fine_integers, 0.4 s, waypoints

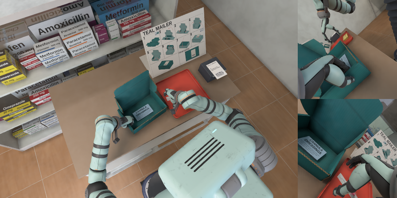R 489 -163 826, 0 0 -100, 100 5 0, 68, tips 13 -1 105, 18 80 105, 3 80 105. L 481 91 777, 0 -3 -100, -18 98 -3, 5, tips 13 -29 104, 18 -46 105, 4 -46 105. Base. Camera 177 127 1719, 38 -20 -91, -46 -89 0
48944,-16259,82601,-21588,-22774,-25,6819,1263,-96,10454,1803,7985,10530,319,7981,10488,48060,9056,77706,2908,-31267,544,458,1286,-2893,10405,1808,-4580,10531,431,-4643,10520,0,0,0

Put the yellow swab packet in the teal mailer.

44323,-24985,81441,-23149,-21220,21,6829,1269,-170,10447,1806,7981,10530,318,7962,10487,48067,9042,77648,2908,-31278,548,0,1398,-4571,9803,1692,-3677,10176,429,-4016,10212,11,-13,-3
